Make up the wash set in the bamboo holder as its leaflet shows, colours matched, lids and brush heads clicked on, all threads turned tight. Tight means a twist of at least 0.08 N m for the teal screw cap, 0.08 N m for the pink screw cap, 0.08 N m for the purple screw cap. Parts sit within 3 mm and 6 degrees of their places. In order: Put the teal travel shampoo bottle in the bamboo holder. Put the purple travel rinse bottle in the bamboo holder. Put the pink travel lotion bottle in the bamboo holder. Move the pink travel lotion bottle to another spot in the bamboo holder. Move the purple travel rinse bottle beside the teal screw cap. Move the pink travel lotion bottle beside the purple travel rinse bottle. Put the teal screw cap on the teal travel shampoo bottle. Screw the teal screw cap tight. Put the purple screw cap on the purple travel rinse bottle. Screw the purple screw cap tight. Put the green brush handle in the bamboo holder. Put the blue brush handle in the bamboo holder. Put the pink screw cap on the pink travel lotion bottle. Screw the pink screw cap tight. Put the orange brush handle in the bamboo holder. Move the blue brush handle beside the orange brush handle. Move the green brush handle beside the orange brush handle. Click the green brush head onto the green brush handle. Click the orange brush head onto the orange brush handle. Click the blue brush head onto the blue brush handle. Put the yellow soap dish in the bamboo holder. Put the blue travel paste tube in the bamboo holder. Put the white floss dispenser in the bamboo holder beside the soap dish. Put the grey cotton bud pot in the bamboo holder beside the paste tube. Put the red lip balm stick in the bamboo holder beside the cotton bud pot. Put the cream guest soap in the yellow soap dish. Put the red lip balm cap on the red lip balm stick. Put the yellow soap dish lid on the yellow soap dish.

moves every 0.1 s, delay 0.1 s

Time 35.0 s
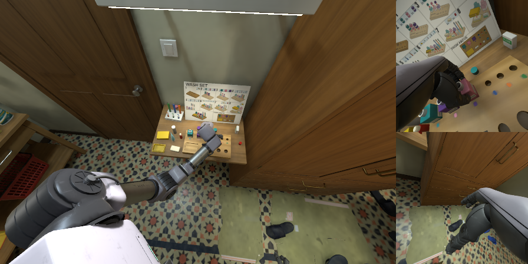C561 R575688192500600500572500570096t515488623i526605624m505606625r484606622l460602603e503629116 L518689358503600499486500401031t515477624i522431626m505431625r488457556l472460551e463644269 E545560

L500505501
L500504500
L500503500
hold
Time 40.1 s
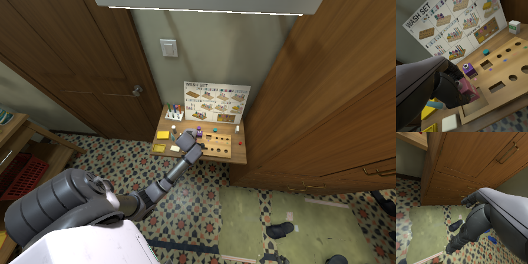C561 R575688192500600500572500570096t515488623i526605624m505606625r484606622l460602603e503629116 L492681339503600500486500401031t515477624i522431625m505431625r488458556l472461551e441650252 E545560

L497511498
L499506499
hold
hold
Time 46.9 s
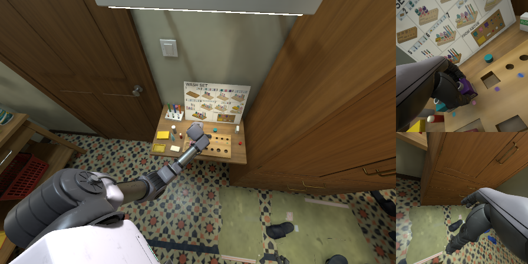C561 R575688192500600500572500570096t515488623i526605624m505606625r484606622l460602603e503629116 L502691359500600500486500401031t515477624i523430625m505431625r489460563l473462556e450647270 E545560

L502481500l500500498
L513475499r500500497l500500498
L526474497500499500500
L536482495t502485497r500499497l500499498
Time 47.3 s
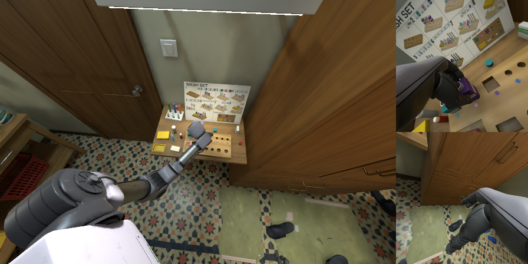C561 R575688192500600500572500570096t515488623i526605624m505606625r484606622l460602603e503629116 L505684359500600500486500401031t514477624i522431625m505431625r489460560l473462554e452646270 E545560

L537493495
L526504496
L514510498i499507499r500499499l500499498
L505510499
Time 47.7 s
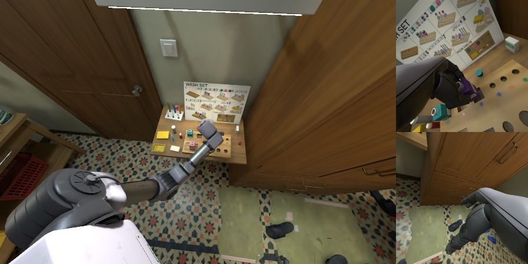C561 R575688192500600500572500570096t515488623i526605624m505606625r484606622l460602603e503629116 L518682357500600500487500401031t515477624i522431625m505432625r488459557l473461552e464643269 E545560

hold
L501501500m500508498r500499499l500499500
hold
hold
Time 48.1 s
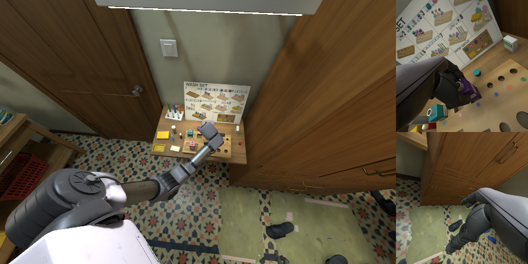C561 R575688192500600500572500570096t515488623i526605624m505606625r484606622l460602603e503629116 L519684357500600500487500401031t515477624i522431625m505431625r488458556l472460551e465643269 E545560

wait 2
L499501501
L499503501500501499500
L499505501
L499506500
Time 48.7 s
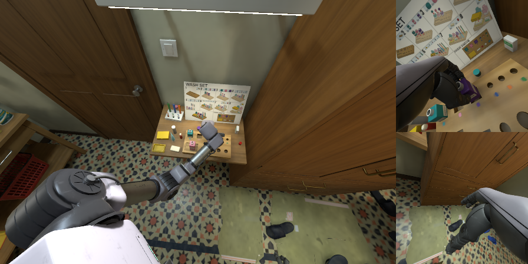C561 R575688192500600500572500570096t515488623i526605624m505606625r484606622l460602603e503629116 L519684357501600500486500401031t515477624i522431625m505431626r488457556l472459551e465643269 E545560

L500506499
L500506499
L500506500
L500507500
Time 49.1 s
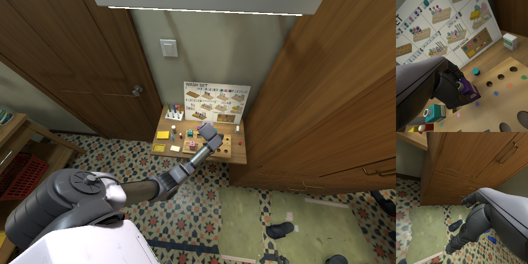C561 R575688192500600500572500570096t515488623i526605624m505606625r484606622l460602603e503629116 L518686357501600500486500401031t515477624i522431625m505432626r488457556l472459551e464644269 E545560

L500505500
L500505500
L500506500
L500506500
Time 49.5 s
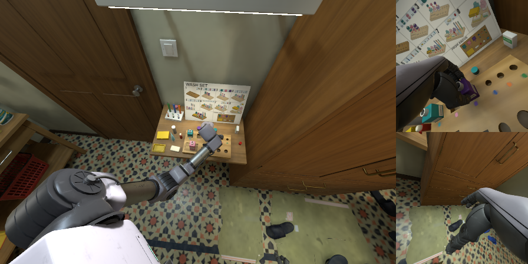C561 R575688192500600500572500570096t515488623i526605624m505606625r484606622l460602603e503629116 L518689357501600500486500401031t515477624i522431626m505431626r488457556l472459551e464644269 E545560

L500505500
L500505500
L500504500
hold
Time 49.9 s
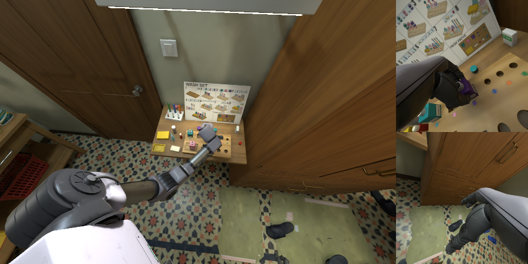C561 R575688192500600500572500570096t515488623i526605624m505606625r484606622l460602603e503629116 L518691357501600500486500401031t515477624i522431626m505431626r488457556l472459551e464644269 E545560

hold
Lt501488498i500505499m500506498
Lt500496499i500502499m500502499
Lt500501500i500499500m500499500
hold
Li500499500m500499500
Lt500501500i500499500m500499500
Lt500503500i500497500m500497500
Lt500505500i501495500m500494500r500501503l500501502
Lt500503500r500502506l501502505
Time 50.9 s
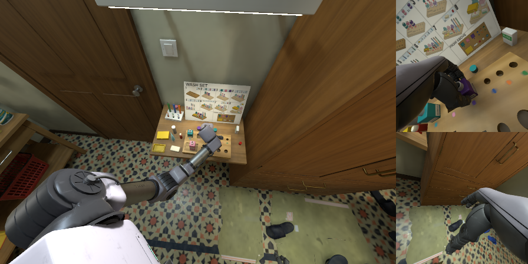C561 R575688192500600500572500570096t515488623i526605624m505606625r484606622l460602603e503629116 L518692357501600500486500401037t515480624i523428625m505429626r488457556l472459551e464644269 E545560

Lt500501500m500497500r500503507l501502506
L500498500t500499500r500501506l500502505
L500488500r500500504l500501503
L498477499t500501500i500498500m500499500l500500502
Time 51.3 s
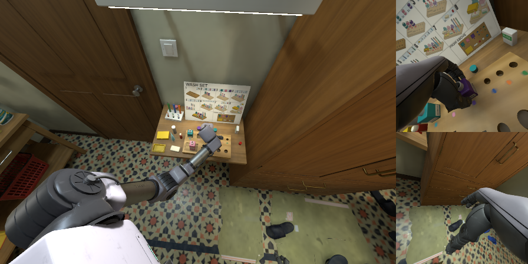C561 R575688192500600500572500570096t515488623i526605624m505606625r484606622l460602603e503629116 L518692357501600500486500401044t515483624i523424625m505424626r489460563l473462557e464644269 E545560

L488467492m500498500
L475466483r500500501l500500501
L461471473
L453481468
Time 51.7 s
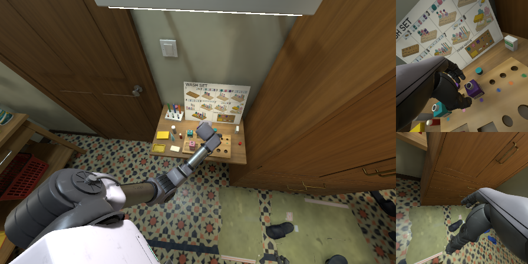C561 R575688192500600500572500570096t515488623i526605624m505606625r484606622l460602603e503629116 L513680354502600500486501401046t515484624i523422625m505422626r489460566l473462559e460645266 E545560

L453488468499500501500
L458493472
L470500480
L483508489
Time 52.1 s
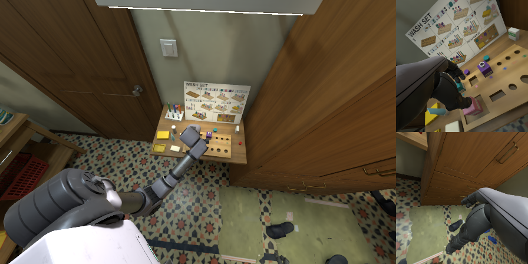C561 R575688192500600500572500570096t515488623i526605624m505606625r484606622l460602603e503629116 L495673342501600500486500401047t515484624i523422625m505422626r489460566l473462559e445649255 E545560

L493508495
L497504498
hold
hold
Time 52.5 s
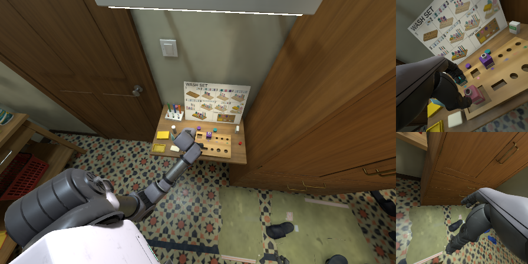C561 R575688192500600500572500570096t515488623i526605624m505606625r484606622l460602603e503629116 L490676339501600500486500401047t515484624i523422625m505422626r489460566l473462559e440650251 E545560

hold
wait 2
L500507500
L500515501501500501500
L500520500
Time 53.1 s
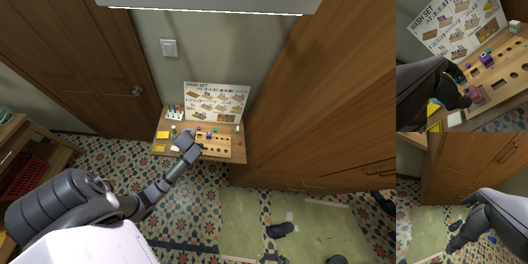C561 R575688192500600500572500570096t515488623i526605624m505606625r484606622l460602603e503629116 L490678339500600500486500401047t515484624i523422625m505422626r489460566l473462559e440650251 E545560

L500521500
L500518500
L499515500t500498500i500502500m500502500
L500510500t500495500i500505500m500506500
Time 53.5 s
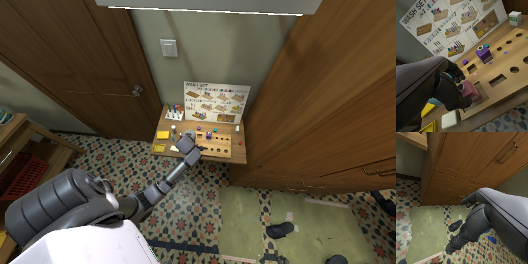C561 R575688192500600500572500570096t515488623i526605624m505606625r484606622l460602603e503629116 L490685339500600500486500401047t515484624i523422625m505422626r489460566l473462559e439650250 E545560

L500506500
Lt500496500i500505500m500506500
L500500500t500496500i500505500m500506500
Li500505500m500506500
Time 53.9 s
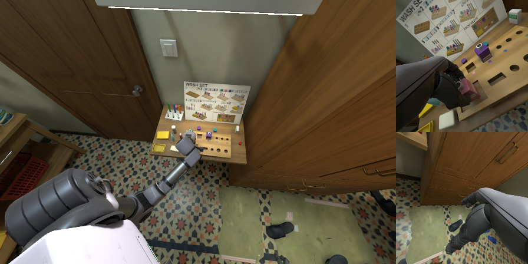C561 R575688192500600500572500570096t515488623i526605624m505606625r484606622l460602603e503629116 L490688339500600500486500401035t515479624i523428625m505429626r489460566l473462559e438650250 E545560

Lt500501500i499505500m500501499
Lt501496500i500502500m500502499
Lt501489498i500503499m500505498r500500498l500500498
Lt502482496i500505498m500507498r500500497
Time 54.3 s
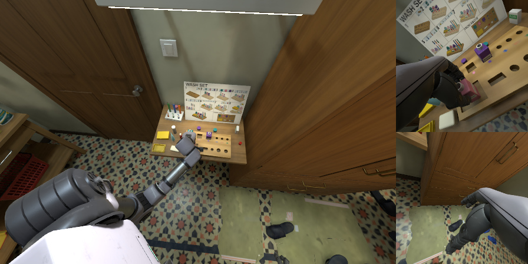C561 R575688192500600500572500570096t515488623i526605624m505606625r484606622l460602603e503629116 L490688339500600500486500401033t515479625i522431626m505431625r489460566l473462559e438650250 E545560

Lt501483496i499507498m500508497r500500497l500500497
L500499500i499509498m500509497r500500497
L500491499r500500497l500500498
L503482499r500500497l500500498
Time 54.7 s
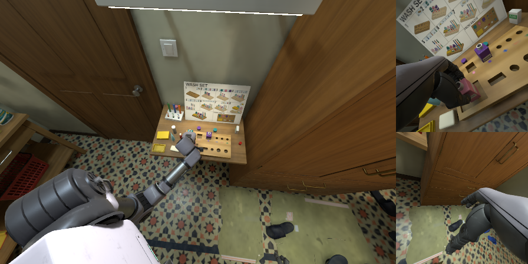C561 R575688192500600500572500570096t515488623i526605624m505606625r484606622l460602603e503629116 L490687339500600500486500401031t515477624i522431625m505431625r489460562l473462556e438650250 E545560

L512480500t501484496r500500497l500500498
L521485505
L523491522r500499497l500499498
L519496541
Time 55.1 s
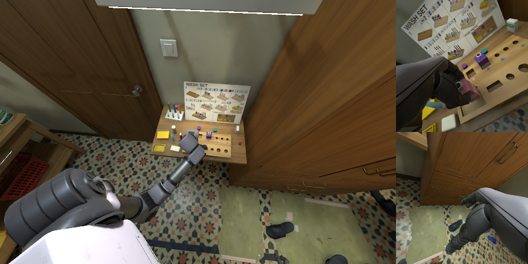C561 R575688192500600500572500570096t515488623i526605624m505606625r484606622l460602603e503629116 L496680340500600500486500401031t515477624i522431625m505431625r489460559l473462554e444649250 E545560

L513499548
L510502541r500499499l500499498
L507508526
L504511513
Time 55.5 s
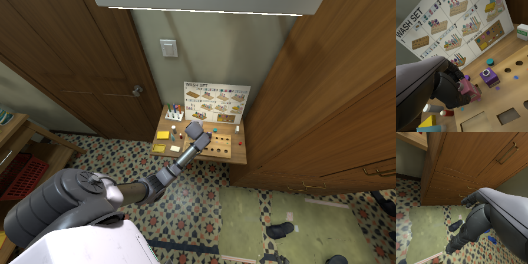C561 R575688192500600500572500570096t515488623i526605624m505606625r484606622l460602603e503629116 L502681357500600500486500401031t515477624i522431625m505431625r488458556l472461552e450647267 E545560

L501509505
L501504502
hold
hold
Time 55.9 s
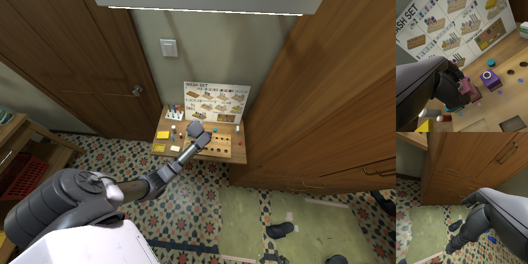C561 R575688192500600500572500570096t515488623i526605624m505606625r484606622l460602603e503629116 L502684360500600500486500401031t515477624i522431625m505431625r488458556l472461551e451647270 E545560

hold
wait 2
L500502500
L499504500500499500500
L499505500
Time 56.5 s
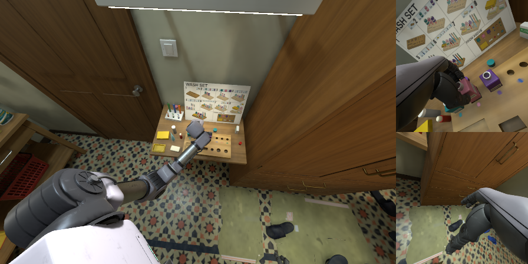C561 R575688192500600500572500570096t515488623i526605624m505606625r484606622l460602603e503629116 L502684359500600500486500401031t515477624i522431625m505431625r488458556l472461551e451647270 E545560

L500505500
L500506500
L500506500
L500506500
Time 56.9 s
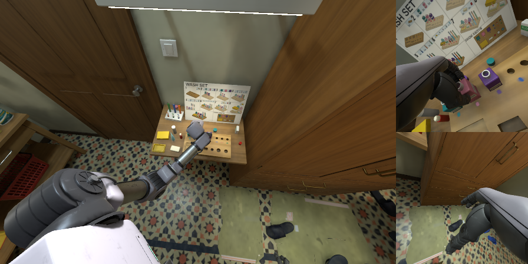C561 R575688192500600500572500570096t515488623i526605624m505606625r484606622l460602603e503629116 L502686359500600500487500401031t514477624i522431625m505431625r488458556l472461551e451647270 E545560

L500505500500500499500
L500505500
L499505500
L500506500
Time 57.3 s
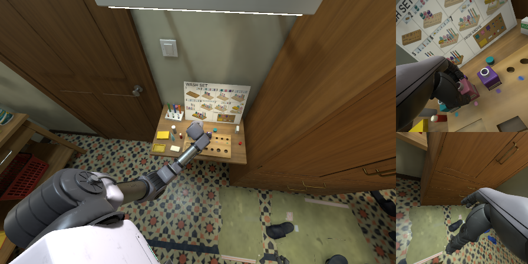C561 R575688192500600500572500570096t515488623i526605624m505606625r484606622l460602603e503629116 L502689360501600500487500401031t514477624i522431625m505431625r488458556l472461551e450647270 E545560

L500506500
L500505500
L500505500
L500504500
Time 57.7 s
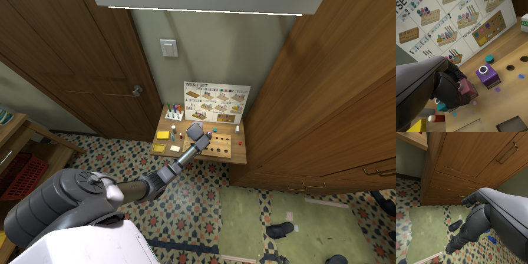C561 R575688192500600500572500570096t515488623i526605624m505606625r484606622l460602603e503629116 L502691360501600500487500401031t514477624i522431625m505431625r488458556l472461551e450647269 E545560

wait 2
Lt501492498i500504499m500504499
L500501500t500499500i500499500m500500501
Lt500501500m500499500
Li500499500
Li500499500m500499499
Lt500501500i500499500m500499500
Lt500505500i500495500m500495500
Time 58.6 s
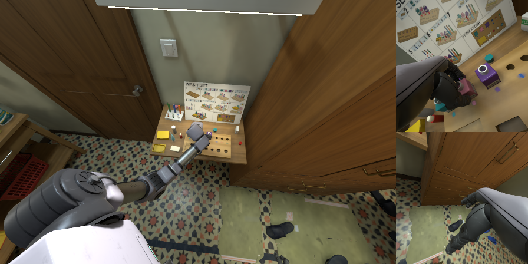C561 R575688192500600500572500570096t515488623i526605624m505606625r484606622l460602603e503629116 L502692360501600500487500401035t514480624i523429625m505430625r488458556l472461551e450647269 E545560

Lm500495500r500501505l500501504
Lt501502500m500496500l501502505
L500500500t501499500r500501505l500502505
L500498500i500499500r500501505l500500504
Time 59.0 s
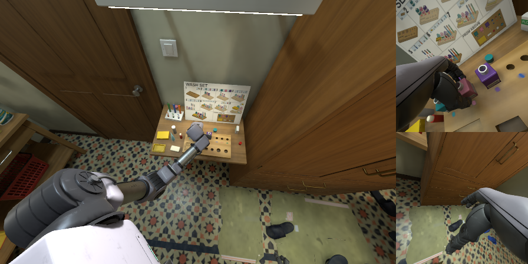C561 R575688192500600500572500570096t515488623i526605624m505606625r484606622l460602603e503629116 L502692360501600500487500401044t515483624i523425625m505425625r488459561l473462555e450647269 E545560

L500489500r500501505l500500503
L502477501500501500500t500498500i500502500m500502500l500500503
L513470507500510500500t500497500i500502500m500501500l500500501
L526469514499521500500t500492499i500504499m500504499r500500499l500500499
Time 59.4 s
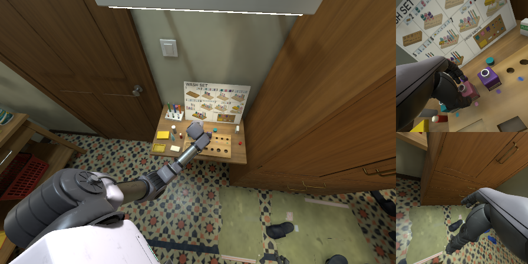C561 R575688192500600500572500570096t515488623i526605624m505606625r484606622l460602603e503629116 L503686360501600500485500401041t515481624i523425625m505425625r489460566l473463559e450647270 E545560

L540478522499530501500t500500501i500501500m500501500r500500501l500500501
L548489526500535500500t500501500r500500501l500500501
L549507526500537500500r500500501
L544522523500538500500
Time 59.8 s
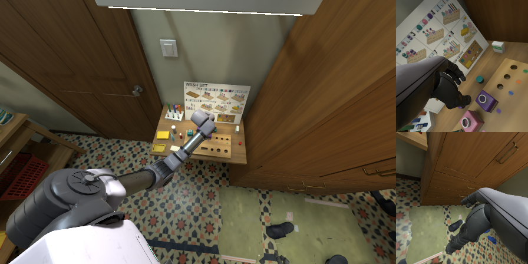C561 R575688192500600500572500570096t515488623i526605624m505606625r484606622l460602603e503629116 L520679369500600500445500417038t515479624i523427625m505427625r489460566l473463560e458642281 E545560

L531534516500535499500
L518540510500531499500
L506536504500522499500
L502525501500513499500
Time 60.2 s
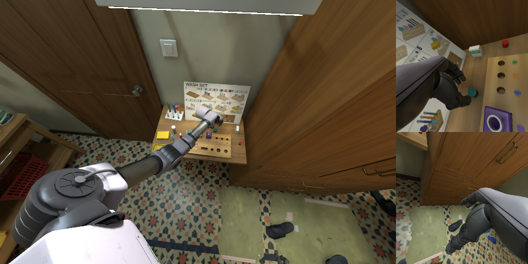C561 R575688192500600500572500570096t515488623i526605624m505606625r484606622l460602603e503629116 L531692375499600499412499452038t515480624i523427625m505427625r489460566l473462560e468631296 E545560

L500515499500506499500
L499508500
L499503500
hold
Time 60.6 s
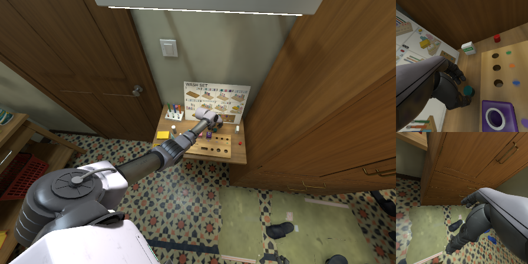C561 R575688192500600500572500570096t515488623i526605624m505606625r484606622l460602603e503629116 L531698375500600499409500459038t515480624i523427625m505427625r489460566l473462560e470627300 E545560

hold
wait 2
L500506499501501500500
L501512499
L501514499
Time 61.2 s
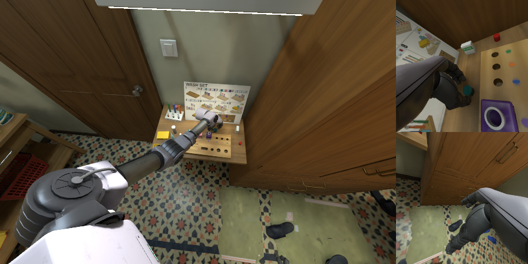C561 R575688192500600500572500570096t515488623i526605624m505606625r484606622l460602603e503629116 L531699374500600500409500459038t515480624i523427625m505427625r489460566l473462560e470627300 E545560

L501511500t500499500i500502500m500502500
L499508500t500496500i500505500m500505500
L499505500
Lt500496500i500505500m500505500
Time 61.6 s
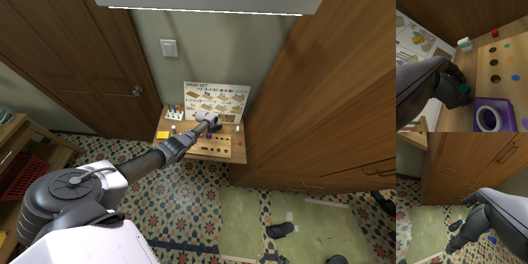C561 R575688192500600500572500570096t515488623i526605624m505606625r484606622l460602603e503629116 L531704374500600500409500460033t515478624i523430625m505430625r489460566l473462560e472624301 E545560

Lt500497500i500505500m500505500
Lt500497500i500505500m500505500
Lt500497500i500505500m500505500
Lt500501500i499506500m500501500
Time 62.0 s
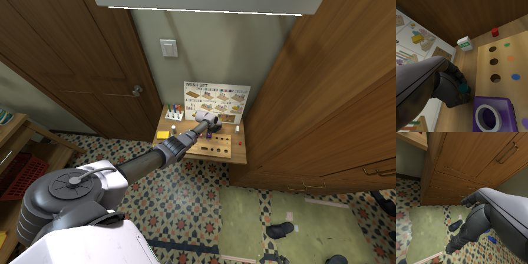C561 R575688192500600500572500570096t515488623i526605624m505606625r484606622l460602603e503629116 L531704374500600500409500459024t515475624i522436626m505436625r489460566l473462560e473624302 E545560

Lt500495499i500503499m500502499r500500499l500500499
L500501500t501487497i500504498m500505498r500500497l500500497
hold
Lr500500497l500500497
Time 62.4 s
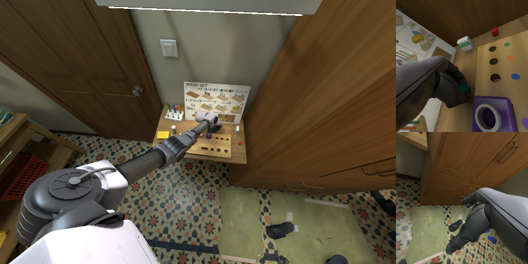C561 R575688192500600500572500570096t515488623i526605624m505606625r484606622l460602603e503629116 L531704374500600500409500459022t515474624i522437625m505437625r489460565l473462558e473624302 E545560

L500499500500499500500t501488497i500506498m500506497r500500497l500500498
L497491501500494500500r500500497l500500498
L493483502500487500500r500500497l500500498
L484479505500477500500t501487497m500506498r500500497l500500498
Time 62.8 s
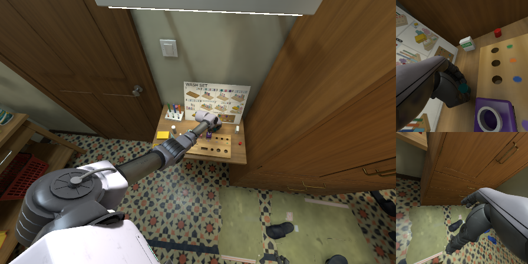C561 R575688192500600500572500570096t515488623i526605624m505606625r484606622l460602603e503629116 L531702375500600500411500454021t515473624i522437625m505437625r489460561l473462555e471625300 E545560

L477479509500468500500t501485496i499507498m500507498l500499498
L471480511500462500500t502483496i499508498r500499498l500499498
L469481511501461500500m500508497r500499498l500499498
L468482506501461500500
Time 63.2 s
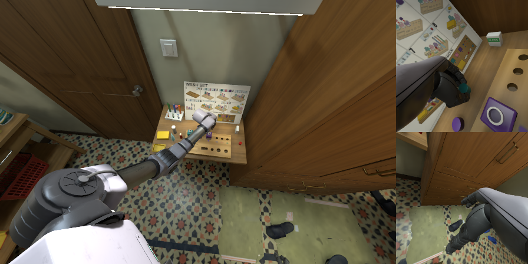C561 R575688192500600500572500570096t515488623i526605624m505606625r484606622l460602603e503629116 L521693378500600500440500420021t515473624i522437625m505437625r488459558l473462552e464634292 E545560

L467482501500460501500r500499499l500499499
L468482494500460501500
L468482489500460501500
L469485483500460500500r500499499l500499499
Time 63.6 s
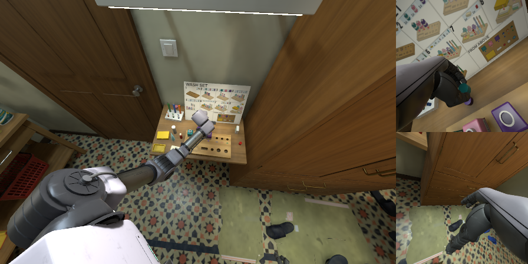C561 R575688192500600500572500570096t515488623i526605624m505606625r484606622l460602603e503629116 L507685378500600500492500400021t515473624i522437625m505437625r488458556l472461551e460639287 E545560

L471486480500461501500
L472487477500460501500
L474487477500461501500
L475490478499464501500
